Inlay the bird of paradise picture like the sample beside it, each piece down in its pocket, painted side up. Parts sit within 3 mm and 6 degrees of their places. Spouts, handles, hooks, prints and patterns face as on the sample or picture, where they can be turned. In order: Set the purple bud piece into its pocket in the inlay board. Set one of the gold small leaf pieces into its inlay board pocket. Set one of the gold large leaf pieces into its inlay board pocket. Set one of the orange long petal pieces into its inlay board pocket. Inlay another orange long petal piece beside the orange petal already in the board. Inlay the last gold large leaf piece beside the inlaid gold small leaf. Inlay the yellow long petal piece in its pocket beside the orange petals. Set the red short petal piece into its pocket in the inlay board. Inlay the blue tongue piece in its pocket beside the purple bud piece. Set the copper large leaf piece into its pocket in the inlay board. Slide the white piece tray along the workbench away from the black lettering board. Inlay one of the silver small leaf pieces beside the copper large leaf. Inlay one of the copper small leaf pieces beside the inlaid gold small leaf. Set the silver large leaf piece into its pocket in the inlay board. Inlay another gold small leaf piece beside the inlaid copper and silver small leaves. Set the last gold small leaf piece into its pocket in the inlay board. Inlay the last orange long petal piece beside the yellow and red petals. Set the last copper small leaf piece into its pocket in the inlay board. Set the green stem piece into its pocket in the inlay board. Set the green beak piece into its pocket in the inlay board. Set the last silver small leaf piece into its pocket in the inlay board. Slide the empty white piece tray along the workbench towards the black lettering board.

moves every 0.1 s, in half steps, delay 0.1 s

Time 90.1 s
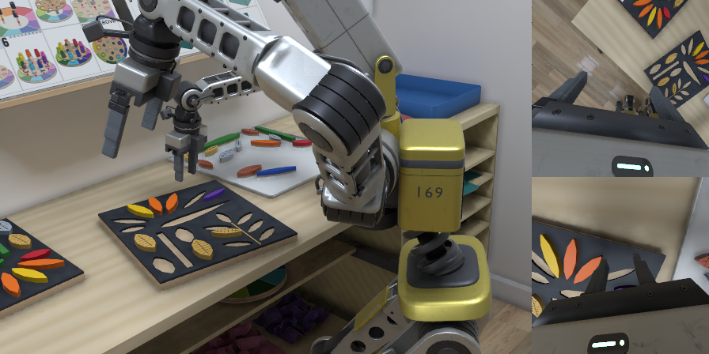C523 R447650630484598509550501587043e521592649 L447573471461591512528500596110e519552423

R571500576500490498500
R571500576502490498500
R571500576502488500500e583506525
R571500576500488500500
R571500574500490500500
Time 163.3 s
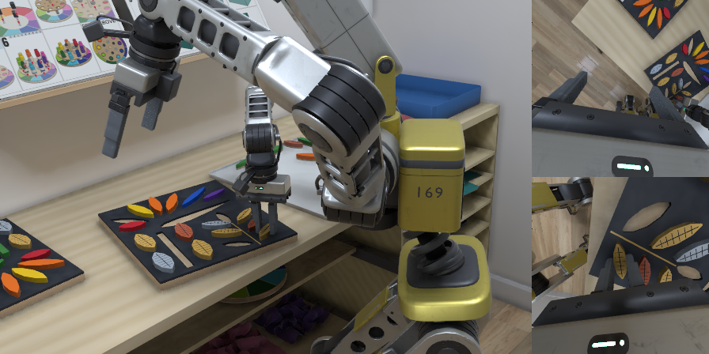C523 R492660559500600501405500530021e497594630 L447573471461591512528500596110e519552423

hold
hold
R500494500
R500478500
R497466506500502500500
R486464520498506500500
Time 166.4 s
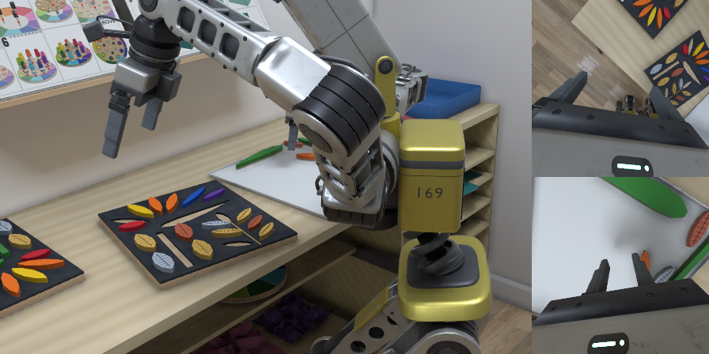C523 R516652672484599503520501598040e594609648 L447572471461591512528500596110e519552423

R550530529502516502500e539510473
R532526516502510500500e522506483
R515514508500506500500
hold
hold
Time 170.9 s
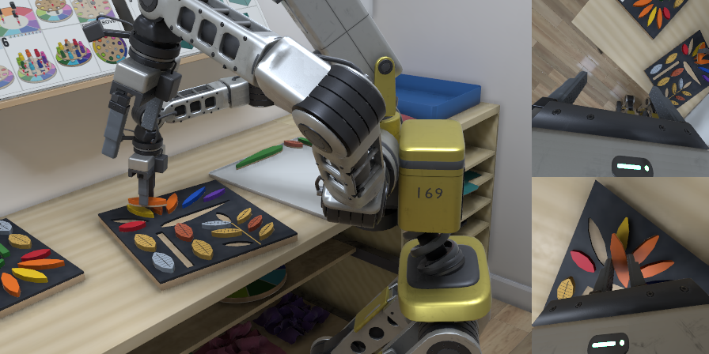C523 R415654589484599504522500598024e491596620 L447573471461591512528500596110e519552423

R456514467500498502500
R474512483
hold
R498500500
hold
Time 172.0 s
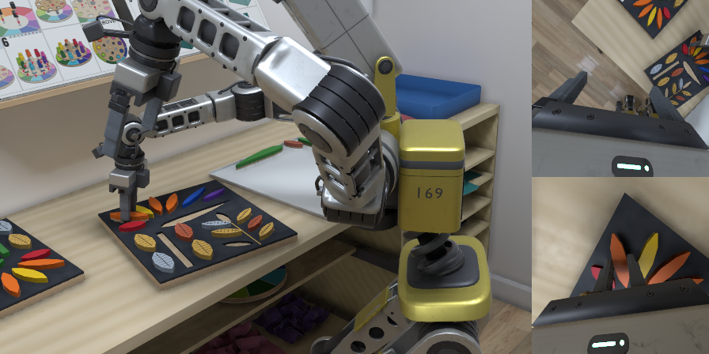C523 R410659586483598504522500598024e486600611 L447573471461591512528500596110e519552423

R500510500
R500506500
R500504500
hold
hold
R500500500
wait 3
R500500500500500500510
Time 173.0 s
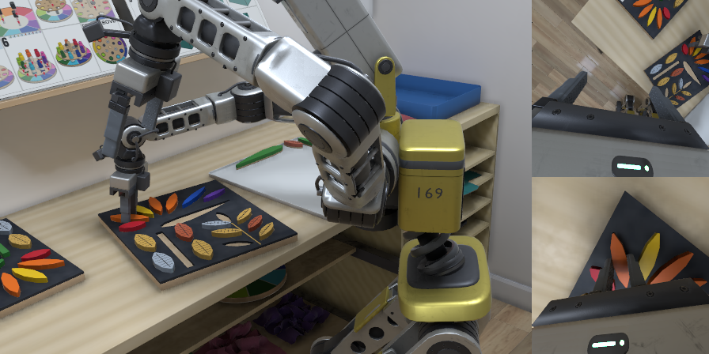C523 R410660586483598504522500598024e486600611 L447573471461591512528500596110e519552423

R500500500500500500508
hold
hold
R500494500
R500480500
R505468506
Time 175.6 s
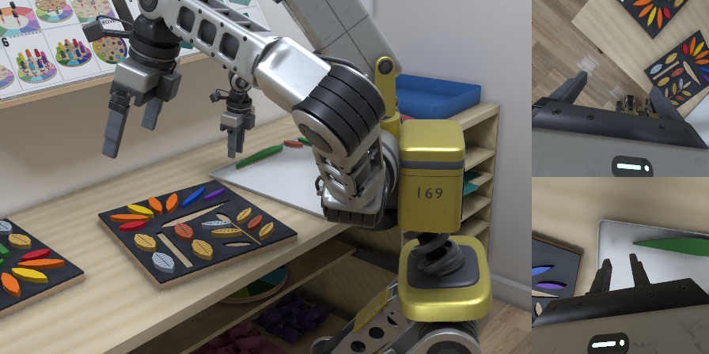C523 R477650665484598508545500589032e558601659 L447573471461591512528500596110e519552423

R568500583500506500500
R568500583500508500500
R570500583500508500500
R570502583502508500500
R570506583502508498500
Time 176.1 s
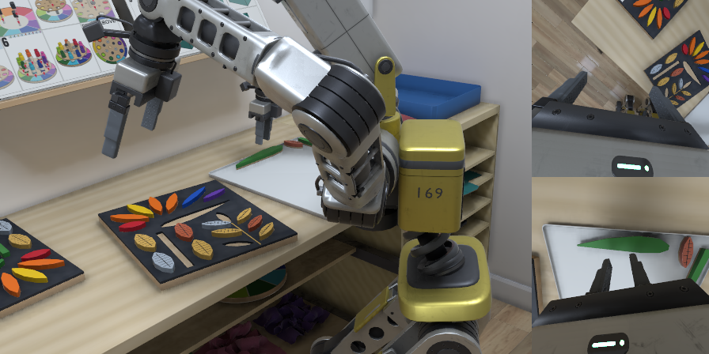C523 R494650686485598508550501586032e572603657 L447573471461591512528500596110e519552423

R567510579500506498500
R561518574500506500500
R552524563502506500500
R540528546502504500500
R525526527
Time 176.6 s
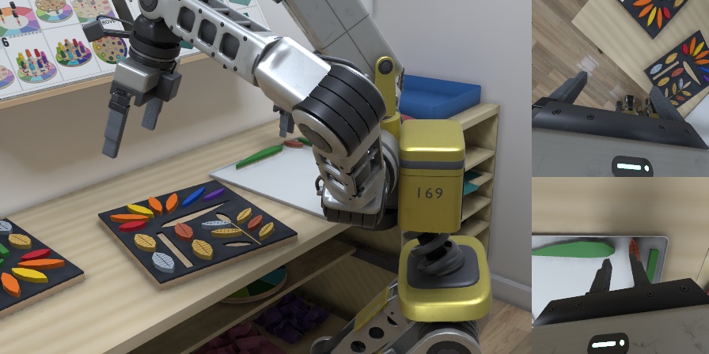C523 R511656706486598510555500583032e576604656 L447573471461591512528500596110e519552423

R512516513500502500500
hold
hold
hold
R498512500
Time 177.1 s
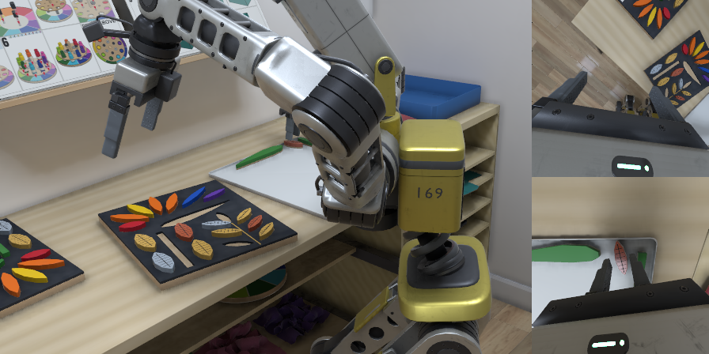C523 R513658708486598510556500583032e576604656 L447573471461591512528500596110e519552423

R498526500
R498528500
R500520500
R500510500
hold
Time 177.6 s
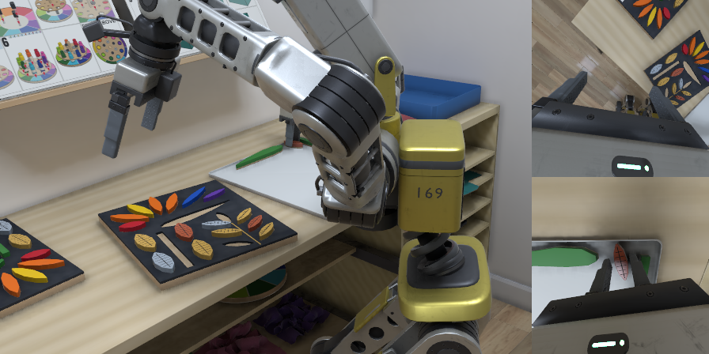C523 R513663708486598510556500583032e576604656 L447573471461591512528500596110e519552423

hold
R500500500500500500480
hold
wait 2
R500498500
R500484500
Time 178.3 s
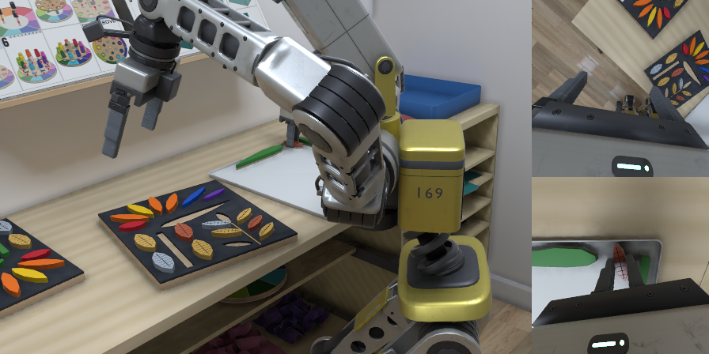C523 R513663708486599510556500583021e576604656 L447573471461591512528500596110e519552423

R500468496
R496466482
R488470463500502500500
R479478442500506500500
R473484421500508500500
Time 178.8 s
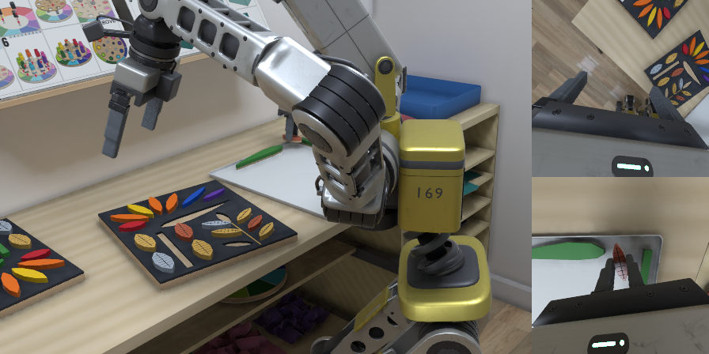C523 R510655700486598510558500582021e579604656 L447573471461591512528500596110e519552423

R469492409500508500500
R466498401498508500500
R466500399498510500500
R466500399498510500500
R464500399498510500500
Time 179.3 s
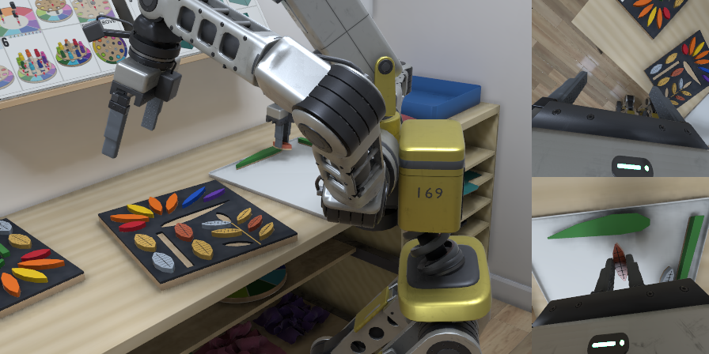C523 R502654677487598512564499577021e580603655 L447573471461591512528500596110e519552423

R464502399498510500500
R464502399500510500500
R462500400500510500500
R462500400498510498500
R462500400498510500500
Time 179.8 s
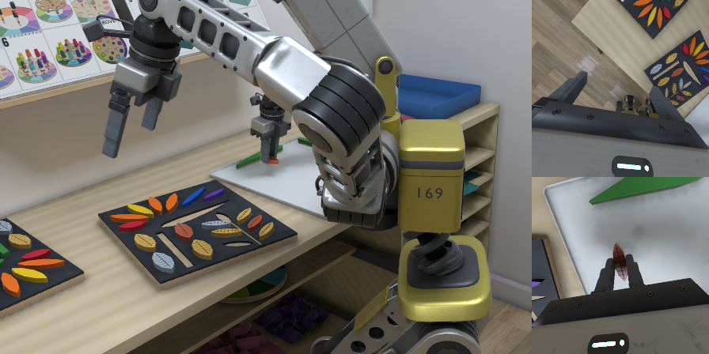C523 R491654646488598513571499570021e568603658 L447573471461591512528500596110e519552423

R462500400500510500500e420490507 Le500500500
R462500402500510500500
R460498402500510500500
R462502400498510500500
R460500400498510500500
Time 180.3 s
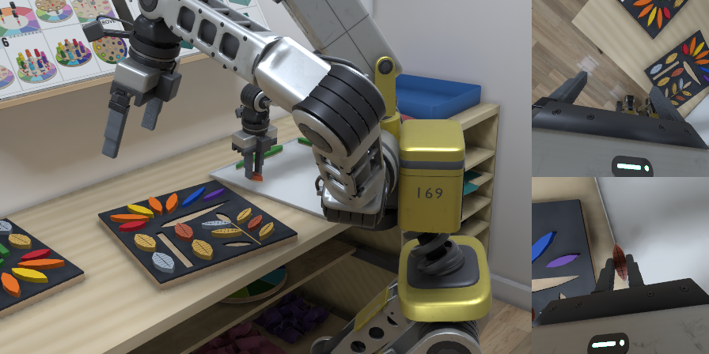C523 R482654622489598514577499564021e542600658 L447573471461591512528500596110e519552423

R460500402498510500500
R460500402498510500500e395490460
R460502402500510500500e396486450
R463502410500510500500
R467504421500510500500
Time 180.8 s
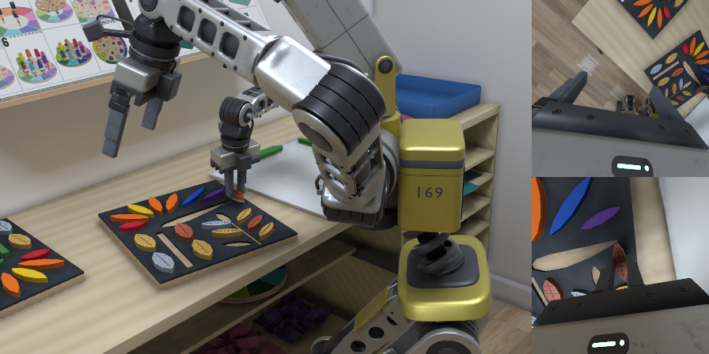C523 R472655595491598515583499556021e514598646 L447573471461591512528500596110e519552423

R475504440
R483504460498504502500
R492502479
hold
hold
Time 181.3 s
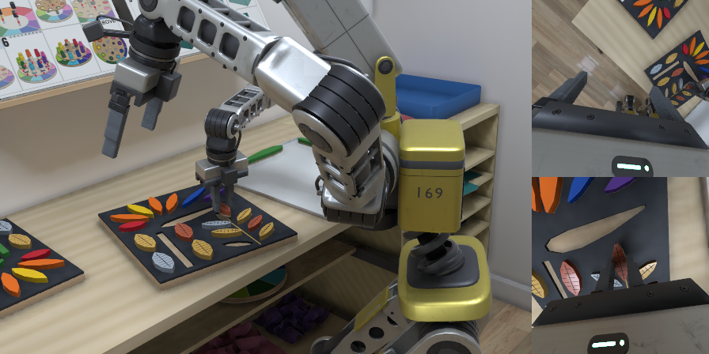C523 R467655583491598515585500552021e505599639 L447573471461591512528500596110e519552423

hold
hold
hold
R500500502
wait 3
R500510500
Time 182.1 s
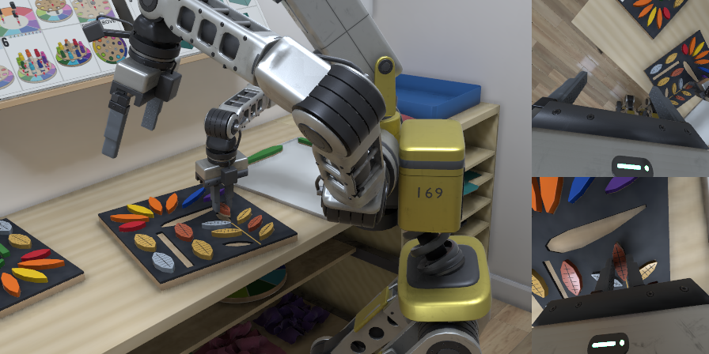C523 R467655583491598515585500552021e505599639 L447573471461591512528500596110e519552423

R500518500
R500518500
R500514500
R500512500
R500510500
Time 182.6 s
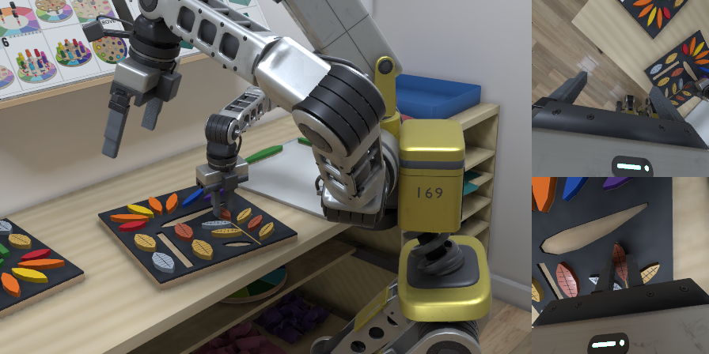C523 R467659583491598515585500552021e505601639 L447573471461591512528500596110e519552423

R500506500
hold
hold
R500500500
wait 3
R500500500500500500510
R500500500500500500508
hold
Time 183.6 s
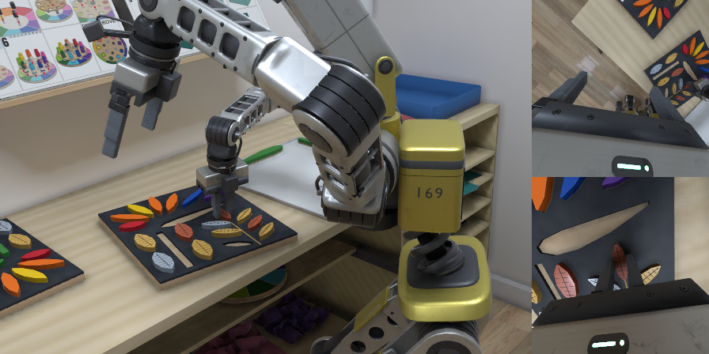C523 R467660583491598515585500552030e505601639 L447573471461591512528500596110e519552423

hold
R500494500
R500480502
R503468508
R510466521500500498500
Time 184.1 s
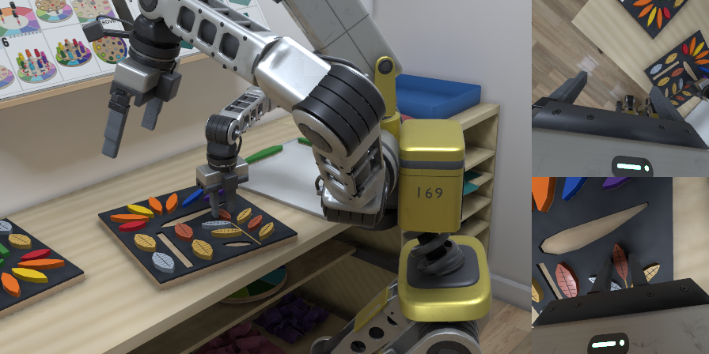C523 R467656584491598515585500552029e506599639 L447573471461591512528500596110e519552423

R521470542500498498494
R531478563498498498500
R539484580496498498500
R545492591496498498500
R547498595498496498500
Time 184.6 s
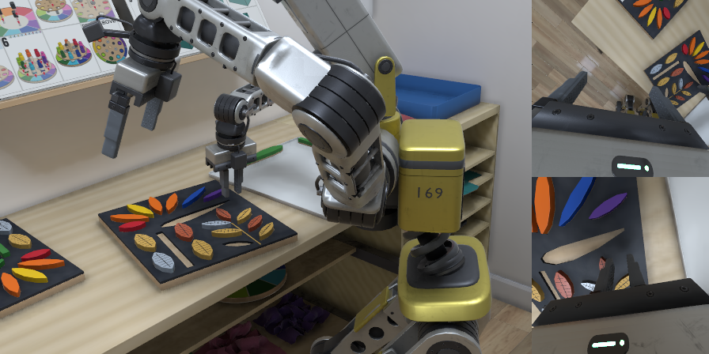C523 R474651599492599512584500554023e525599652 L447573471461591512528500596110e519552423

R549500595498496496500
R549500597498496496500
R549500597498496496500
R549500595498496498500
R549500595498496498500
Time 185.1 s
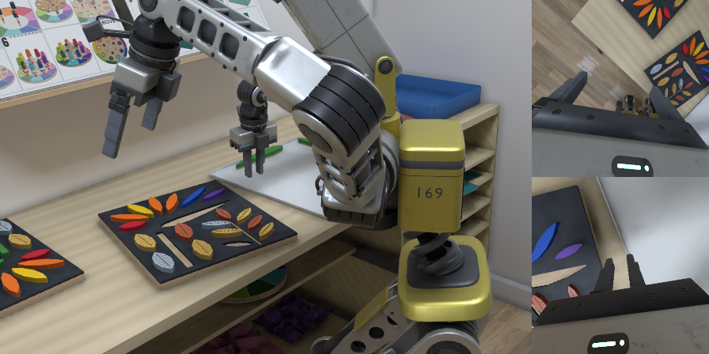C523 R489650628494599509582500557023e555601659 L447573471461591512528500596110e519552423

R551500595498498496500
R551500595498498496500
R551500595498496498500
R553500595498496498500
R553500595498496496500e552510484 Le498500500
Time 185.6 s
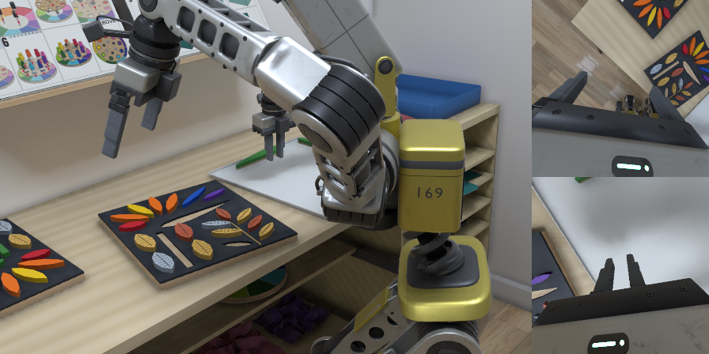C523 R503650654495600505580501560023e577603656 L447573471461591512528500596110e519552423

R553500595498496496500e541512485
R553500595498496498500
R555500594498496496500
R555502592498496496500
R553506593500496498500
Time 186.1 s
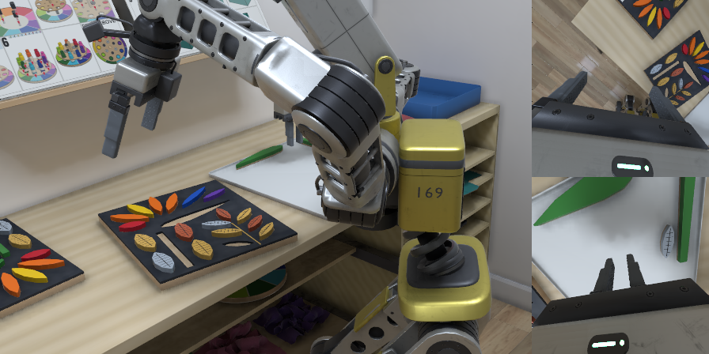C523 R518651680498600502578500562023e586604653 L447573471461591512528500596110e519552423

R553510591500496498500
R550518583498496496500e492504501
R540524570
R528530551500498498500
R518528532
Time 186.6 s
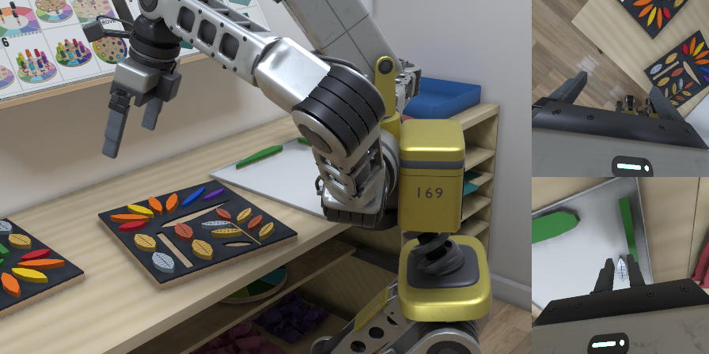C523 R530655699500600500577500564023e585604653 L447573471461591512528500596110e519552423

R510516513
hold
hold
R498500500
R502502496
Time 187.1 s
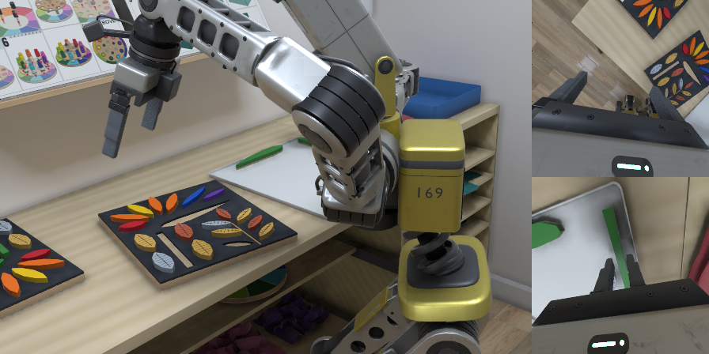C523 R531658702500600500576500565023e585604653 L447573471461591512528500596110e519552423

R509506487
R514510482
R509516489
R502522496
R500522500
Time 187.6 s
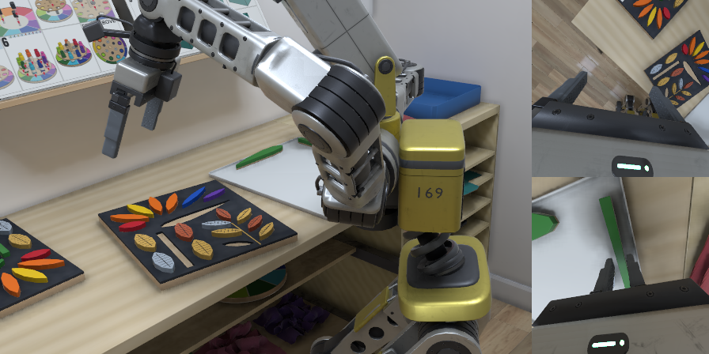C523 R533662699500600500576500564023e588604652 L447573471461591512528500596110e519552423

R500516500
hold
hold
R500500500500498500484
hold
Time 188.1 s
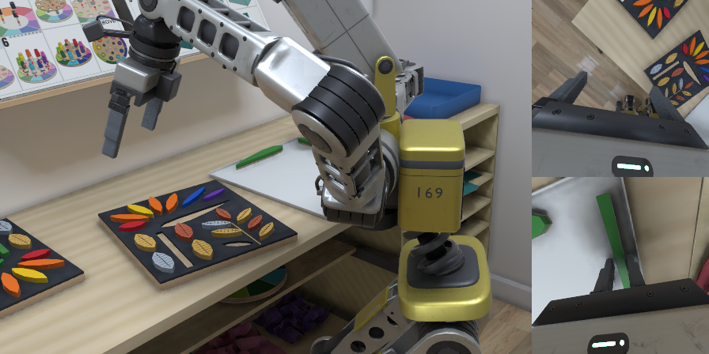C523 R533664699500600500576500565022e588604652 L447573471461591512528500596110e519552423

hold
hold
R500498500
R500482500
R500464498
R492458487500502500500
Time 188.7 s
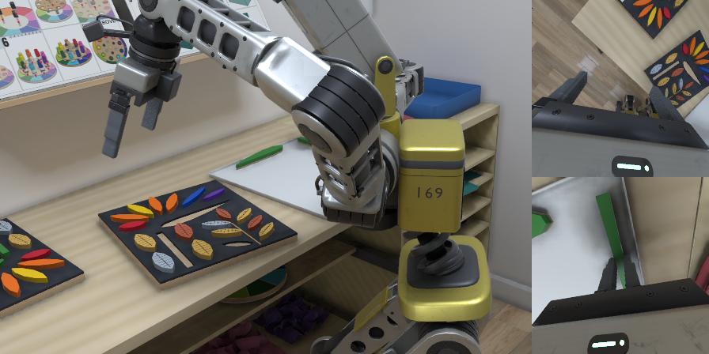C523 R533661699500600500576500565015e588604652 L447573471461591512528500596110e519552423

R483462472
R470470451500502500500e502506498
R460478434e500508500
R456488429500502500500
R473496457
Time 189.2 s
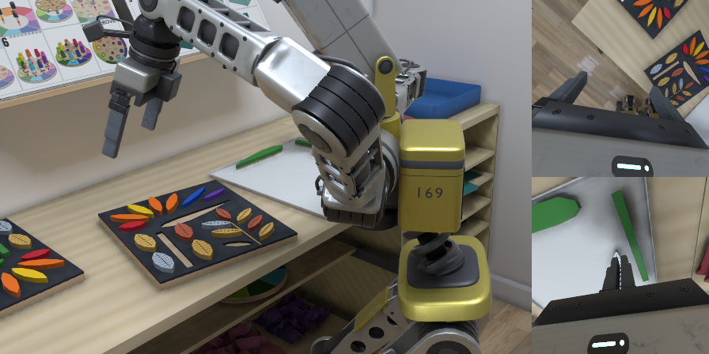C523 R526653687500600501577499564004e588605652 L447573471461591512528500596110e519552423

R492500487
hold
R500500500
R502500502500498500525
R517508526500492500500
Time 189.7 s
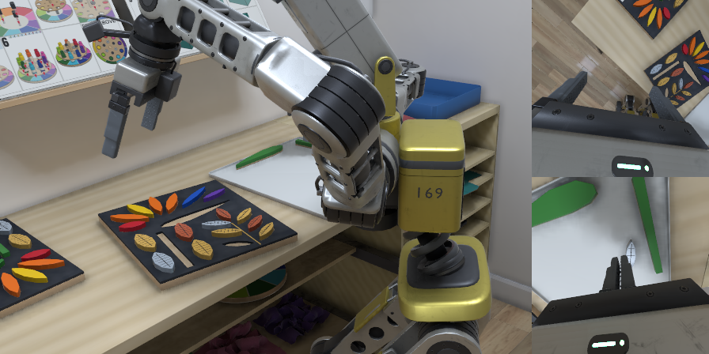C523 R524652684500600501577499564004e588605652 L447573471461591512528500596110e519552423

R536518552500484500500
R545526561498478500500
R543528557500480500500
R526518537500488500500
R510506513
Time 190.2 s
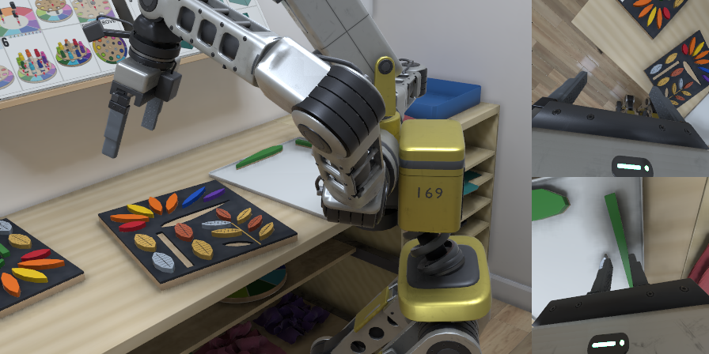C523 R534658697500600499566500575029e589604651 L447573471461591512528500596110e519552423

hold
R500500500
R500502500
R500512500
R498524500
R498526500
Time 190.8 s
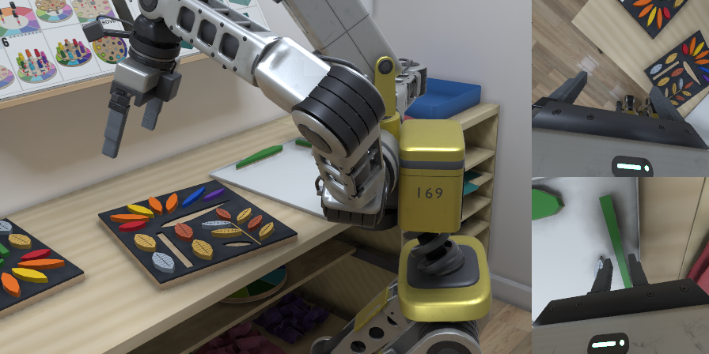C523 R534660697500600500566500575029e589604651 L447573471461591512528500596110e519552423

R500520500
R502512500
R500504500
hold
R500500500500500500478
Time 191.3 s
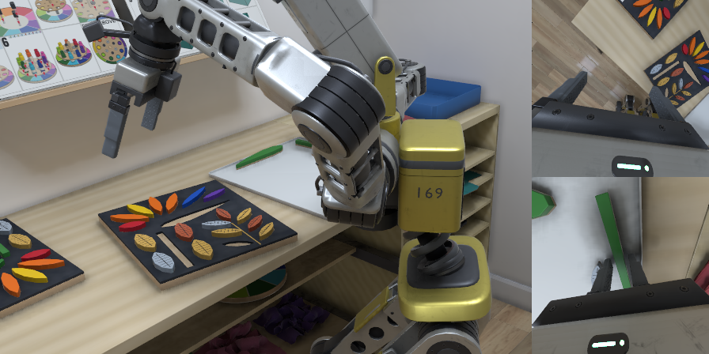C523 R533664697500600500566500575029e589604651 L447573471461591512528500596110e519552423

hold
hold
hold
R500498500
R500484498
R498470496e502506498
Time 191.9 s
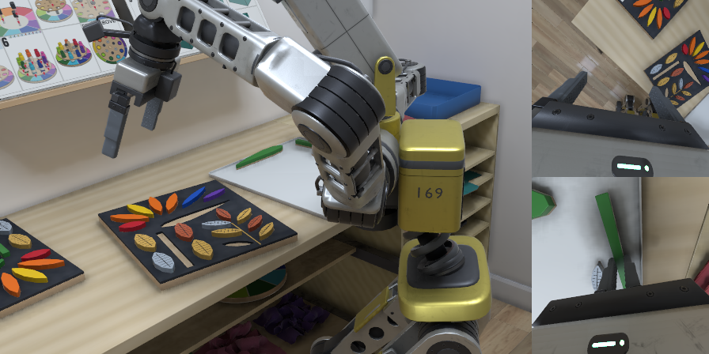C523 R534662697500600500566500575014e589604651 L447573471461591512528500596110e519552423

R490466485e500508500
R480470470500502500500
R468478447500504500500
R456484429500504500500
R448490415500506500500
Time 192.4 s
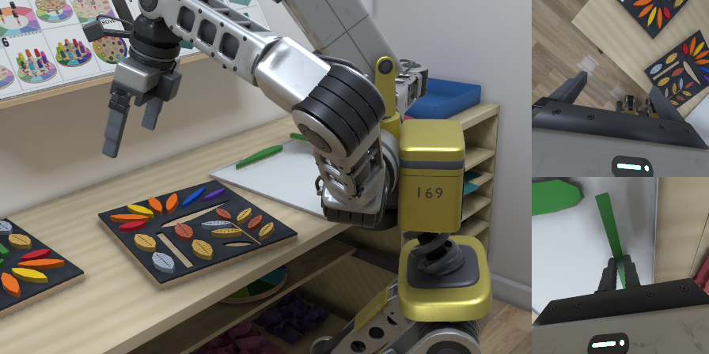C523 R527655686500600500568500574014e590604651 L447573471461591512528500596110e519552423

R443496408500506500500
R443500406498506500500
R441500406498506500500e467502512
R441500406498506500500e460504517
R441500406500506500500
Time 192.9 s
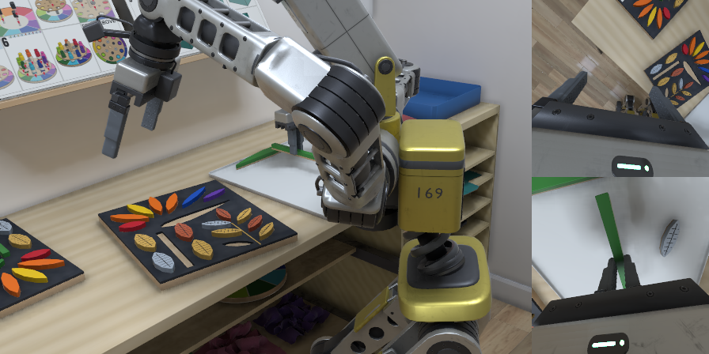C523 R509655658500600500572499569014e583604654 L447573471461591512528500596110e519552423

R443500406500506500500
R443500406498506500500
R441500406498506500500
R441500406500506500500
R441500406500508502500
